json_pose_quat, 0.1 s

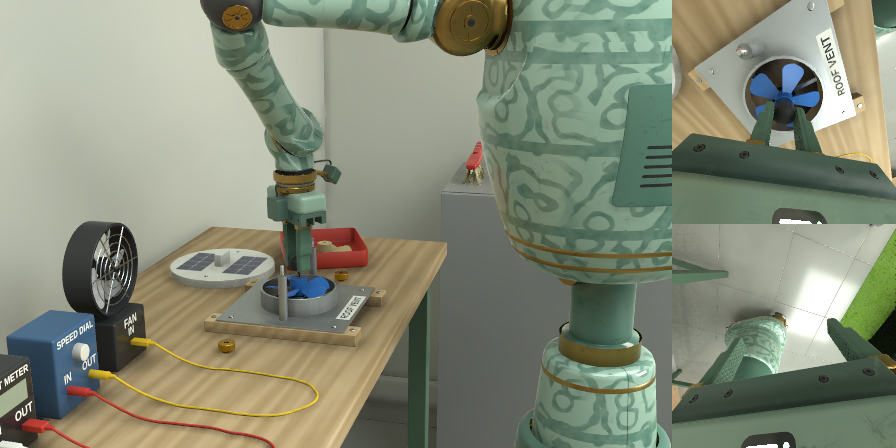R 372 -294 -9, 0 0 -100, 0 -100 0, 110. L 197 445 95, 0 -1 -100, -95 -32 0, 26. Base. Camera -1179 735 545, 93 -24 -27, -25 -97 -1
{"right": {"position": [0.372, -0.294, -0.009], "rotation": [0.000, -1.000, 0.000, 0.000], "gripper": 0.110}, "left": {"position": [0.197, 0.445, 0.095], "rotation": [0.003, 0.811, -0.585, 0.001], "gripper": 0.026}, "base": [0.000, 0.000, 0.000]}

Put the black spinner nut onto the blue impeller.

{"left": {"position": [0.197, 0.444, 0.092], "rotation": [0.003, 0.826, -0.564, 0.001], "gripper": 0.000}}
